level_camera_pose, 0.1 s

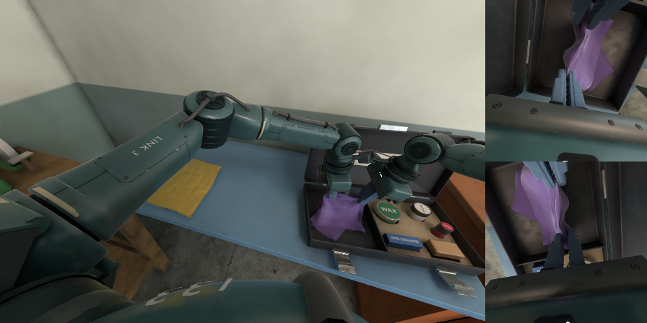R 355 426 317, -18 98 11, 18 -7 98, 9. L 272 427 337, 22 97 4, -17 8 -98, 3. Base. Head 20 41. Camera 520, 0 66 75, 100 0 0
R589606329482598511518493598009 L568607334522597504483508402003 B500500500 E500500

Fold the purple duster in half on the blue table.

R588597325482598510518493598005 L567597330522597503483507402000 E499500
